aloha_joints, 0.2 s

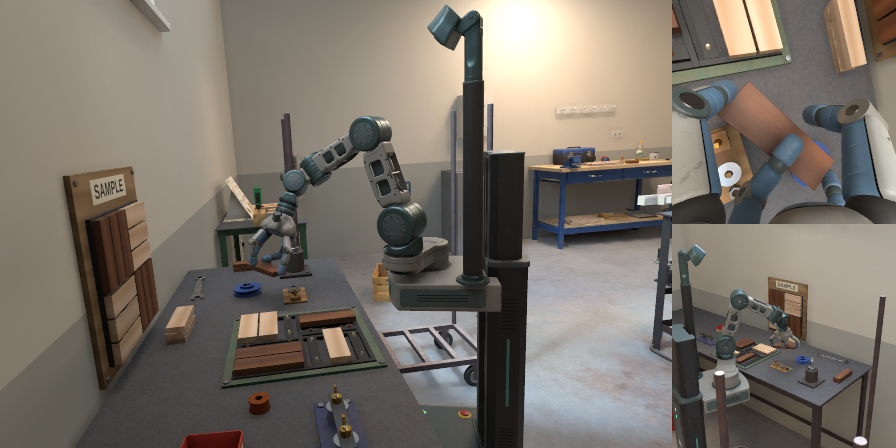R joints -65 86 11 115 -35 38 44, 529 173 121, 31 37 -88, 78 -63 0, 140, tips 0 -78 157, 41 0 158, 0 81 157, 13 0 136. Torso joints 543. Base. Camera 98 1352 467, 18 -97 -19, -98 -17 -6
[-1.141, 1.507, 0.197, 2.015, -0.619, 0.656, 0.768, 0.87, 0.000, -0.078, 0.157, 0.041, 0.000, 0.158, 0.000, 0.081, 0.157, 0.013, 0.000, 0.136, 0.543, 0.000, 0.000, 0.000]

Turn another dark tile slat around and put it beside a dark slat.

[-1.138, 1.507, 0.188, 2.036, -0.691, 0.718, 0.657, 0.78, 0.000, -0.072, 0.158, 0.041, 0.000, 0.158, 0.000, 0.070, 0.159, 0.013, 0.000, 0.136, 0.543, 0.000, 0.000, 0.000]
